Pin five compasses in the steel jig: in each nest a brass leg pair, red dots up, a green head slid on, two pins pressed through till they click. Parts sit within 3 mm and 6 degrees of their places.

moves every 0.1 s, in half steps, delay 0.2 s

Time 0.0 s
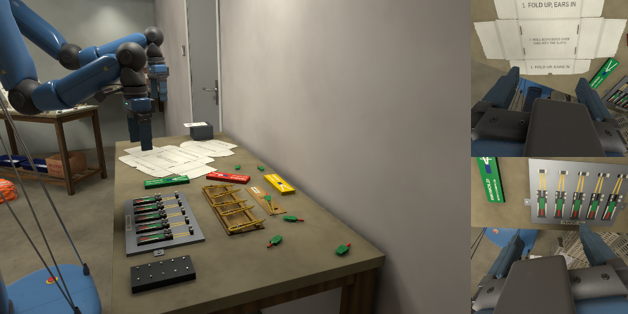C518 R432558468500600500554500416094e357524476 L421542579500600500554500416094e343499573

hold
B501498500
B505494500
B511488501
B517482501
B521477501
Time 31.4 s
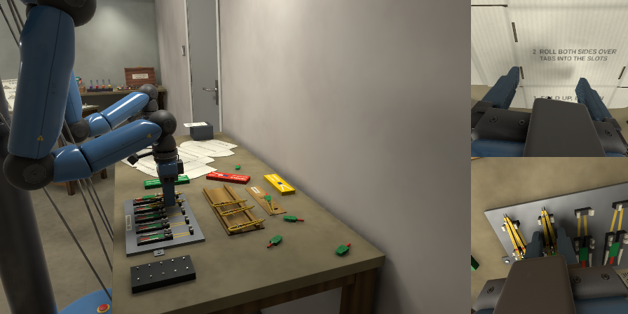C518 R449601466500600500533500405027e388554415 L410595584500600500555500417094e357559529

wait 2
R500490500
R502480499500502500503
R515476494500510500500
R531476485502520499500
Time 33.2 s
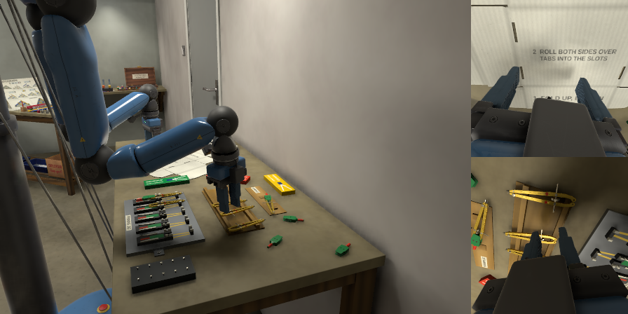C518 R499594441506600507423509437030e419559436 L410595584500600500555500417094e357559529

R589498455506562500500
R589498455506562500500
R589498457509562502500
R588498458509562502500
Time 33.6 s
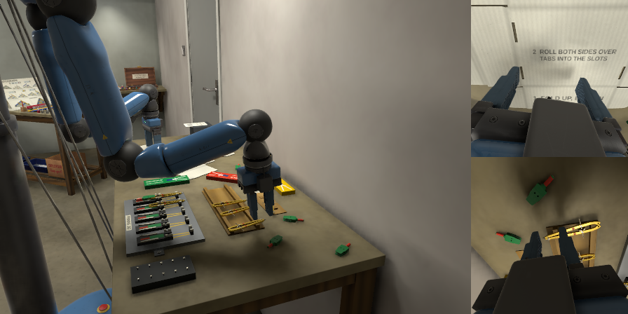C518 R519594431508599509402510481030e437556433 L410595584500600500555500417094e357559529

R589500457509562502500
R589500457509562502500
R588500458509562503500
R586500458509560503500
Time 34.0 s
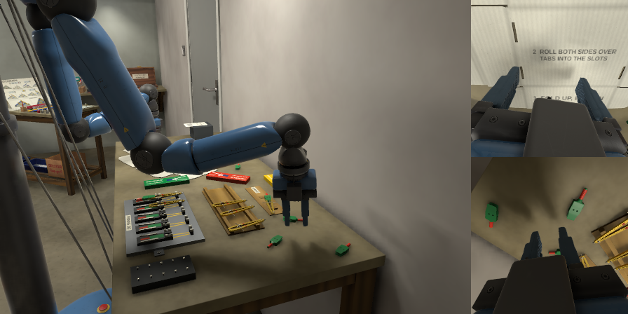C518 R539595421511599512405507530030e455549428 L410595584500600500555500417094e357559529

R575506463509552502500
R559512472507542502500
R541522482504530501500
R528526488504518499500
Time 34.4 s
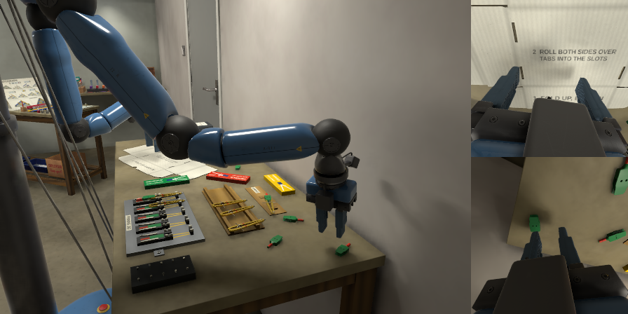C518 R555596413513598514424501565030e470538423 L410595584500600500555500417094e357559529

R513518494502508499500
hold
hold
hold
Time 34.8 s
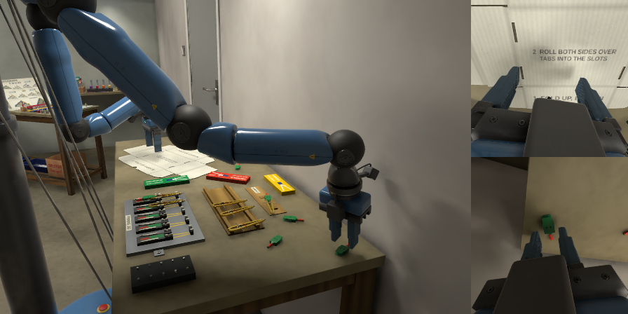C518 R559600411514598514430499572030e474535421 L410595584500600500555500417094e357559529

hold
R500512500
R500522500
R500520500
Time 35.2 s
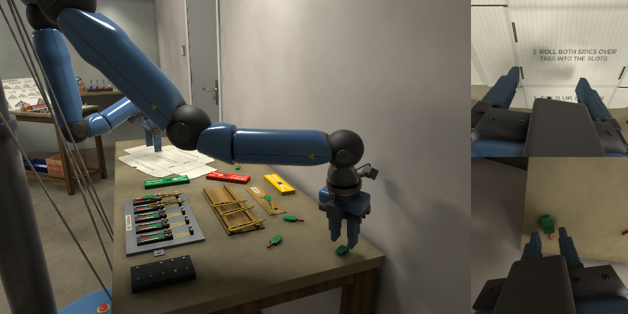C518 R559601411514598514430500571030e474535421 L410595584500600500555500417094e357559529

R500514500
hold
hold
R500500500500502500481
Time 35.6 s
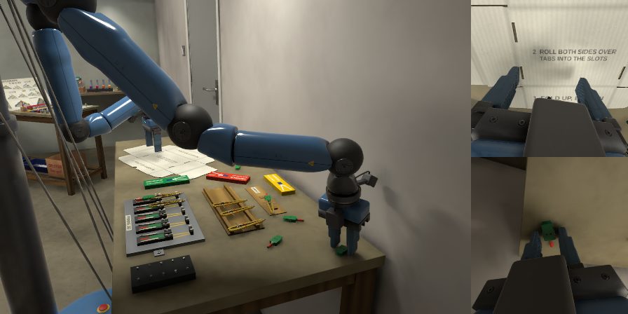C518 R559604412514598514430500571030e474534421 L410595584500600500555500417094e357559529

R500500500
hold
hold
hold
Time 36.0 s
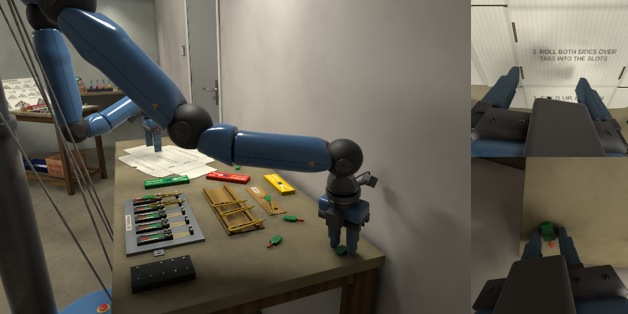C518 R559604412514598514431500572030e474534421 L410595584500600500555500417094e357559529

hold
hold
hold
R500486500500500500490
R498470501500498500500
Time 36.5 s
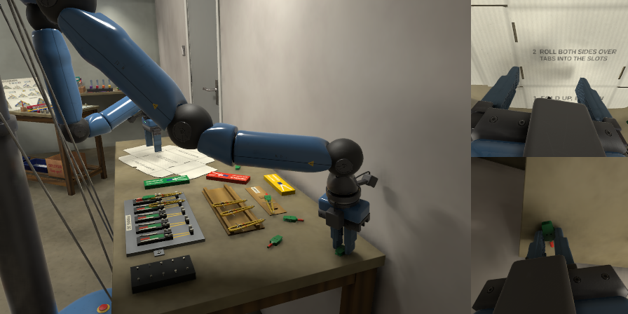C518 R559604412514598514431500572019e474534421 L410595584500600500555500417094e357559529

R483462505498490499500
R464462513496480499500
R447472520494470500500
R432482524492460502500
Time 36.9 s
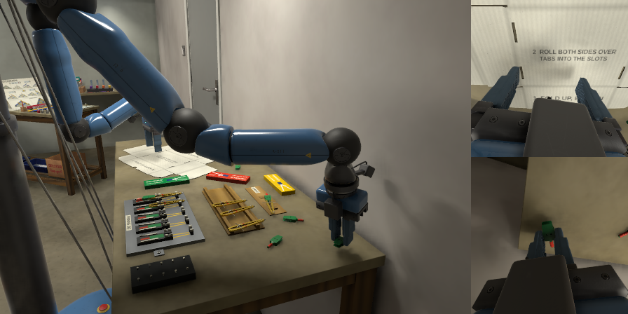C518 R556597413514598513425502566019e469539423 L410595584500600500555500417094e357559529

R415490529492452502500
R405496532490446501500
R400500536490442503500
R400502536493440504500
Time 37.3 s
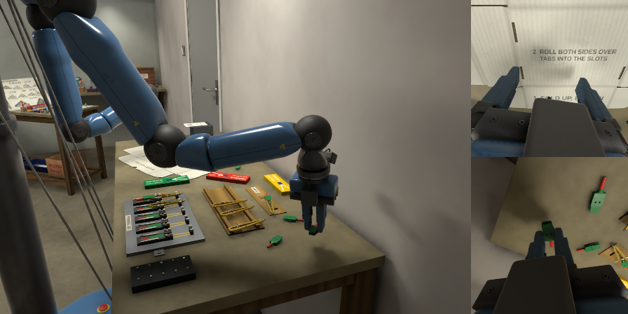C518 R538594419510599510407505536019e455549428 L410595584500600500555500417094e357559529

R398502536493440504500
R399502534493440504500
R399502534495440504500
R400502536495442504500
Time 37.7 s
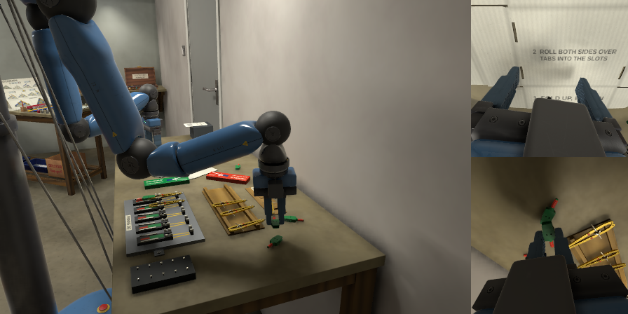C518 R518594426504600507400505497019e441555431 L410595584500600500555500417094e357559529

R400500536495442504500
R400500536494440502500
R402502535496440501500
R402502535498442501500
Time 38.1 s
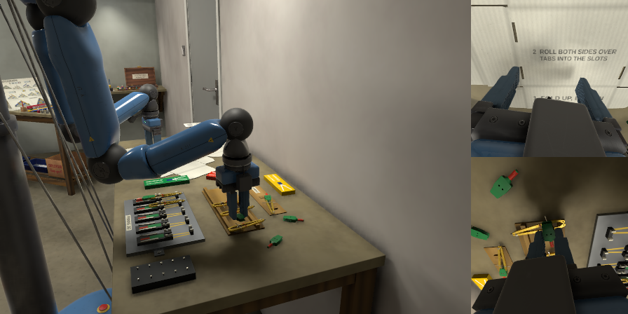C518 R494594434500600503414502448019e417560435 L410595584500600500555500417094e357559529

R401500533499442502500
R404500535499442504500
R409500539499442504500
R412500542500442506500
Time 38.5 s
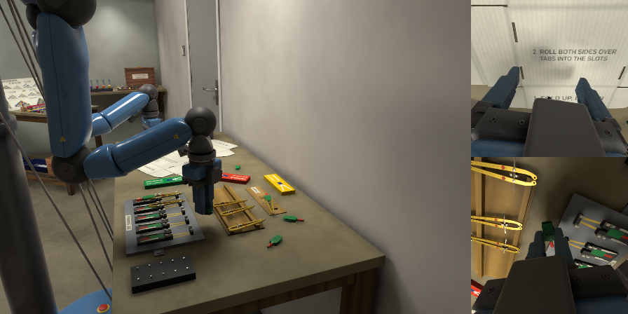C518 R472594442498600501446500416019e397558434 L410595584500600500555500417094e357559529

R403500537501442510500
R392502530501444512500
R392502530504444513500
R399500532504444513500
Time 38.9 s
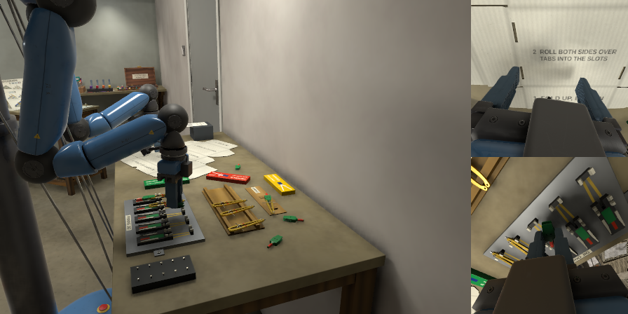C518 R450594450492600498488497401019e381553424 L410595584500600500555500417094e357559529

R414502527502452514500
R433506522501462512500
R453510518501474510500
R470512513500484508500
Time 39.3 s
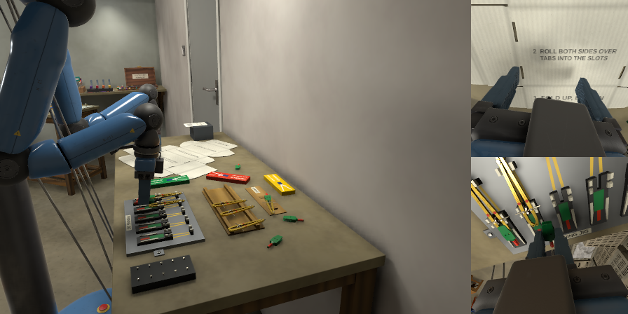C518 R432594455485599495522499402019e379550411 L410595584500600500555500417094e357559529

R485508506499492504500
R494502502
hold
hold
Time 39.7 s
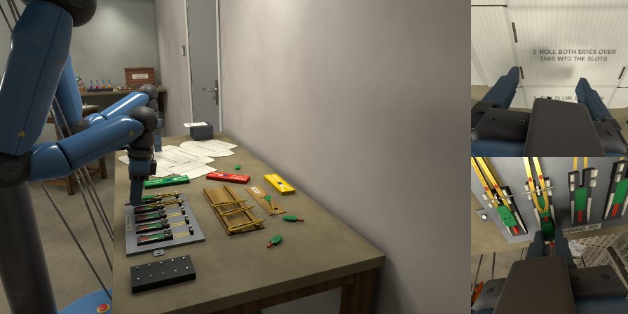C518 R427596457481598493533500405019e382549404 L410595584500600500555500417094e357559529

R501510502
R501518502
R500518500
R500514500
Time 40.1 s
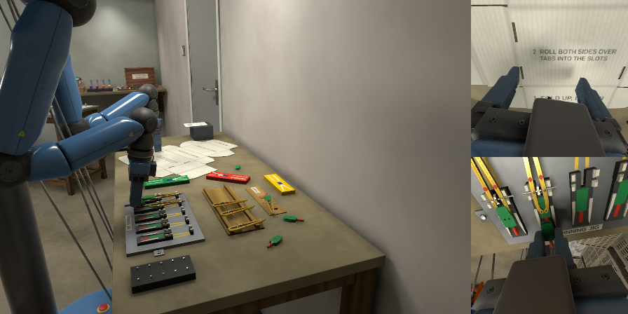C518 R427598458481598493532500405019e382549404 L410595584500600500555500417094e357559529

R505508503
R511502503
R518500505
R526500509
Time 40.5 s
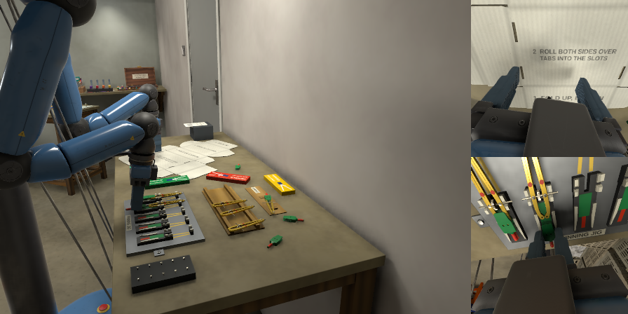C518 R428600458481598493532500405019e382549405 L410595584500600500555500417094e357559529

R526500509
R523500508
R518500505
R511500503500500500510
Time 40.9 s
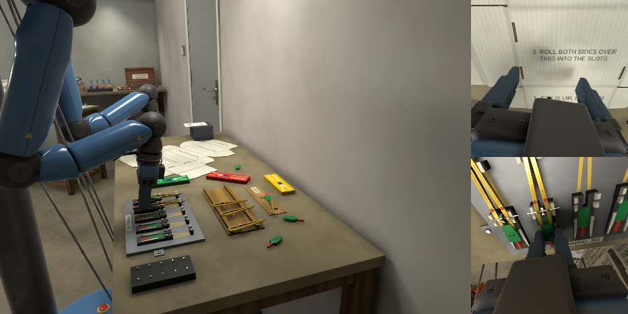C518 R433600460481598493532500405019e385552411 L410595584500600500555500417094e357559529

R505500503500500500509
hold
hold
hold
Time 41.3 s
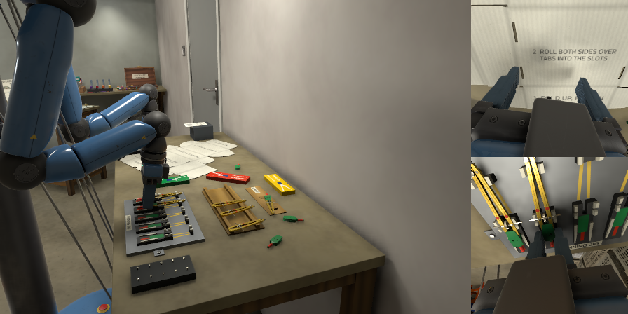C518 R434600460481598493532500405028e386552412 L410595584500600500555500417094e357559529

hold
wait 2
R520484503505500494500
R541470505511500486500
R559472508510500485500
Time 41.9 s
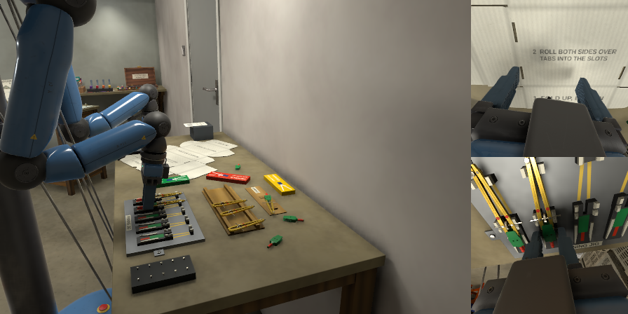C518 R435600460482598494533500405028e385553413 L410595584500600500555500417094e357559529

R576482509506500486500
R593490510502500487500
R603496511501500489500
R607500510500500492500
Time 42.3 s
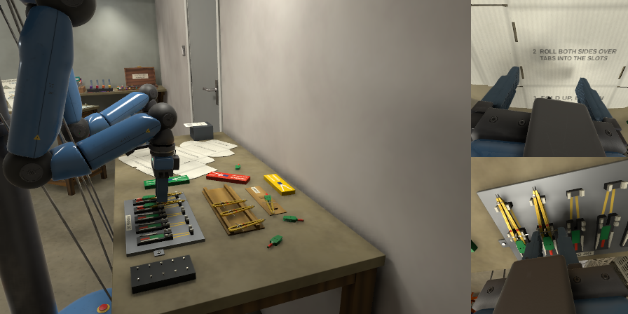C518 R450595462492600500533503406028e390556422 L410595584500600500555500417094e357559529

R605500511500500492500
R605500511
R601500510
R586504508498500499500
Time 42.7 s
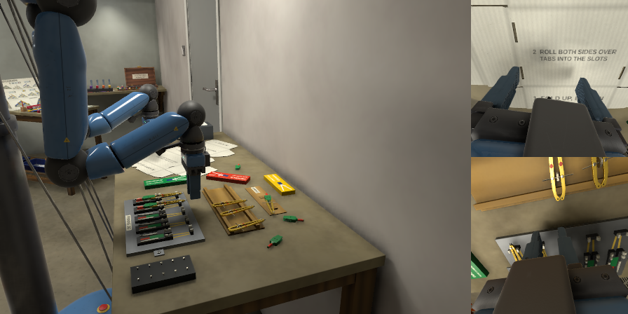C518 R473595465498600501533501406028e407559433 L410595584500600500555500417094e357559529

R568510505
R549516504499500498500
R532518503501500498500
R515512502
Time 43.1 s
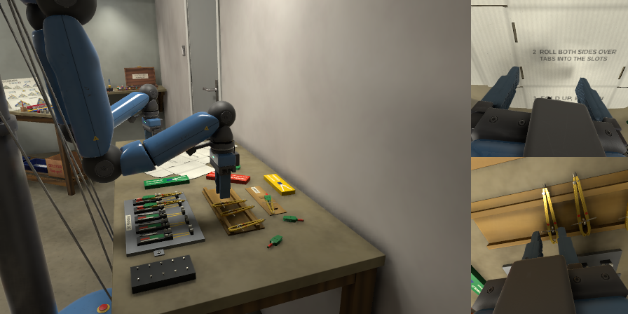C518 R491596466499600499533500405028e421559439 L410595584500600500555500417094e357559529

hold
hold
hold
hold
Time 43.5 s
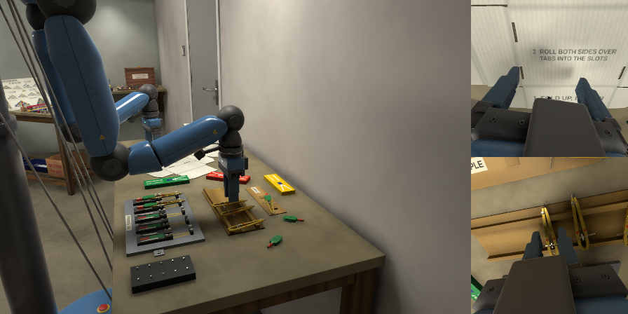C518 R494598466499600500533500406028e422559439 L410595584500600500555500417094e357559529

R500508500
R500516500
R498516501
R498512501
R500506500
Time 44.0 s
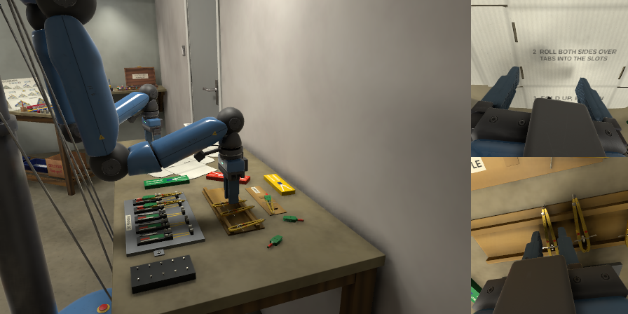C518 R494600466500600500533500406028e422559439 L410595584500600500555500417094e357559529

hold
hold
R500500500499500498482
hold
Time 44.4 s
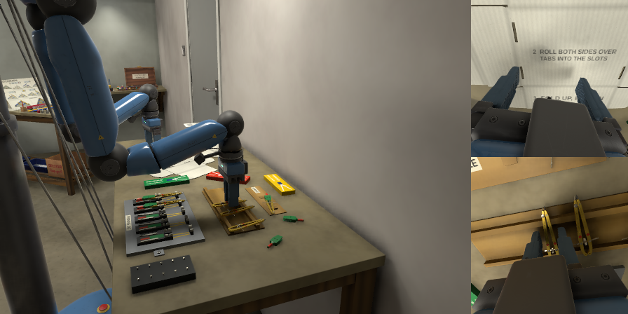C518 R494602467500600500533500406028e421559439 L410595584500600500555500417094e357559529

hold
hold
hold
hold
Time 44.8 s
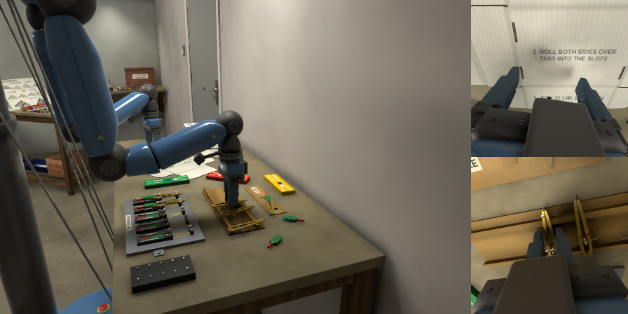C518 R494602467500600500533500406017e421559439 L410595584500600500555500417094e357559529

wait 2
R500490500
R498480499
R484474494
R467470489
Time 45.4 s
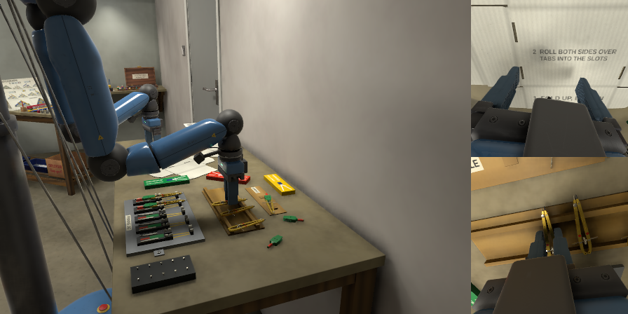C518 R494600467501600500533500406016e421559439 L410595584500600500555500417094e357559529

R451474483
R437484479
R423492473501500502500
R414496469
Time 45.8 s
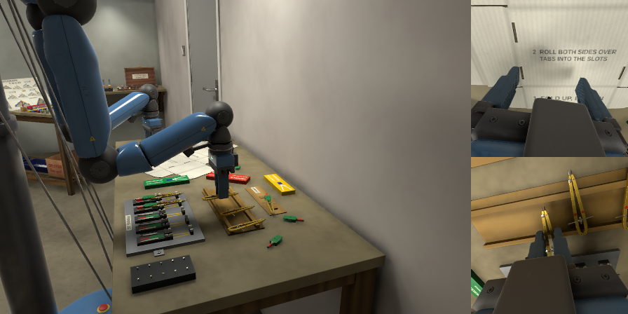C518 R486595464501600500533500406016e416560437 L410595584500600500555500417094e357559529

R409500468
R412502470
R426504474
R440508480
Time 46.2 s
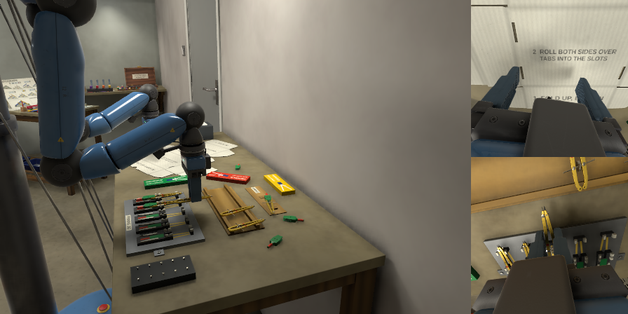C518 R464594456500600500533500406016e393557428 L410595584500600500555500417094e357559529

R458514485
R472516490
R486510494
hold
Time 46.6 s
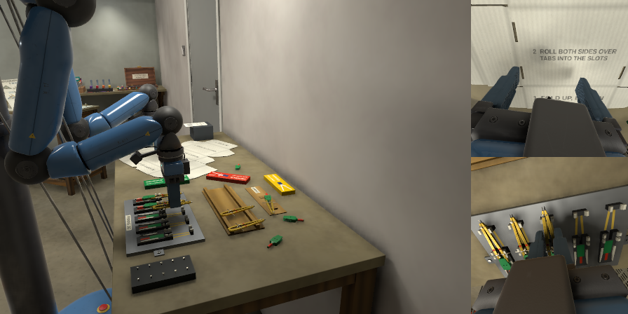C518 R455597453500600500533500406016e383554424 L410595584500600500555500417094e357559529

hold
R501508502
R500516500
R500516500
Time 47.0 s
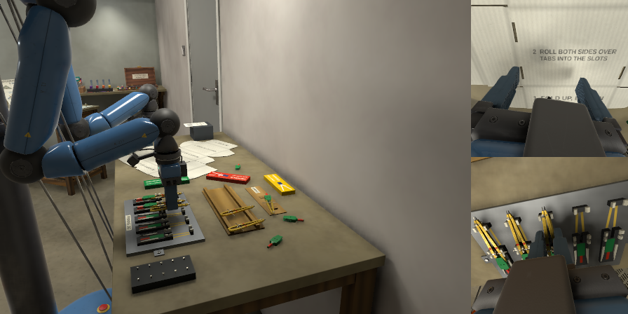C518 R454598452500600500533500406016e381553423 L410595584500600500555500417094e357559529

R500510500500500500511
R500506500
R500502500
hold
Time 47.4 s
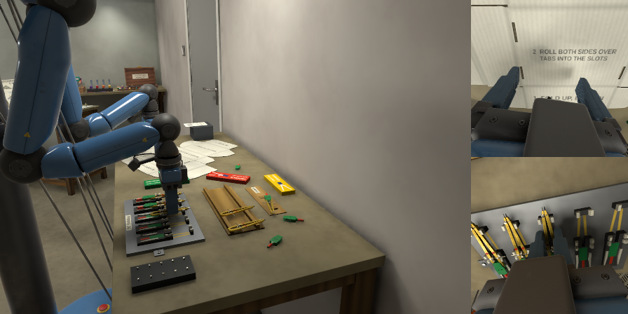C518 R454601452500600500533500406016e381553422 L410595584500600500555500417094e357559529

hold
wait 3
R500490500
R501482502500502500503
R507476517500510500500
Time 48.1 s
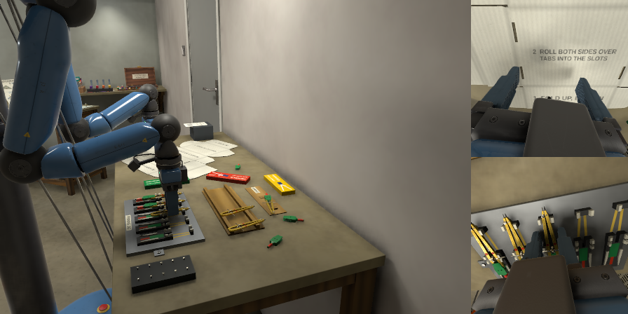C518 R454601452500600500533500406027e381553423 L410595584500600500555500417094e357559529

R516474533500518500500
R524480551500530500500
R532488568500540500500
R539494582500548500500
